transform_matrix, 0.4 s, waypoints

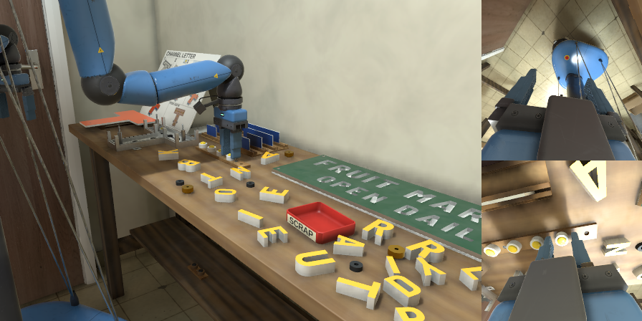R 372 -418 26, 0 0 -100, -50 -87 0, 37. L 229 231 106, 0 0 -100, 10 -100 0, 94. Base. Camera -595 -892 360, 86 40 -32, 41 -91 -1
right matrix: 0.868 -0.497 -0.005 0.372 -0.497 -0.868 0.002 -0.418 -0.005 0.001 -1.000 0.026; gripper: 0.037
left matrix: 0.995 0.096 -0.003 0.229 0.096 -0.995 0.001 0.231 -0.003 -0.001 -1.000 0.106; gripper: 0.094
base: 0.000 0.000 0.000

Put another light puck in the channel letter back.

right matrix: 0.868 -0.497 -0.003 0.373 -0.497 -0.868 0.000 -0.418 -0.002 0.001 -1.000 0.019; gripper: 0.000
